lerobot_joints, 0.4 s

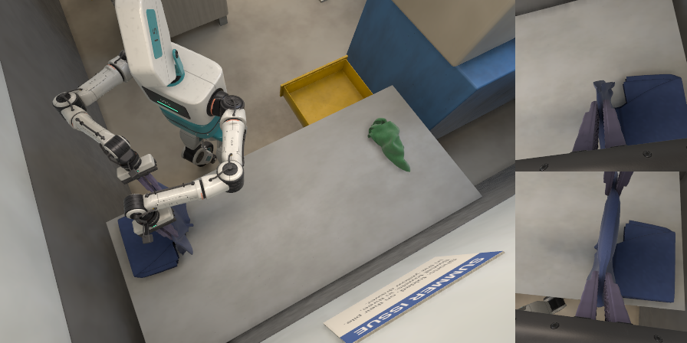R joints 103 7 -83 89 94 -78 31, 448 119 1075, 18 34 -92, 81 -59 -6, 11. L joints 109 34 -96 77 90 -103 95, 559 271 1073, 10 24 -97, 81 -58 -6, 9. Torso joints 369. Base. Camera 508 635 2154, -28 -18 -94, -49 87 -2
{"right_j1.pos": 102.7, "right_j2.pos": 7.2, "right_j3.pos": -82.7, "right_j4.pos": 89.4, "right_j5.pos": 94.3, "right_j6.pos": -77.9, "right_j7.pos": 30.9, "right_grip.pos": 8, "left_j1.pos": 108.7, "left_j2.pos": 34.1, "left_j3.pos": -96.0, "left_j4.pos": 77.5, "left_j5.pos": 89.6, "left_j6.pos": -102.9, "left_j7.pos": 94.6, "left_grip.pos": 7, "t1.pos": 368.8, "forward.pos": 0.0, "left.pos": 0.0, "turn_left.pos": 0.0}

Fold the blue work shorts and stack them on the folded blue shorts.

{"right_j1.pos": 99.4, "right_j2.pos": 10.0, "right_j3.pos": -83.6, "right_j4.pos": 87.4, "right_j5.pos": 93.8, "right_j6.pos": -76.4, "right_j7.pos": 25.7, "right_grip.pos": 4, "left_j1.pos": 106.5, "left_j2.pos": 27.6, "left_j3.pos": -98.5, "left_j4.pos": 68.7, "left_j5.pos": 89.3, "left_j6.pos": -100.3, "left_j7.pos": 92.3, "left_grip.pos": 5, "t1.pos": 368.3, "forward.pos": -0.2, "left.pos": 0.0, "turn_left.pos": 0.0}
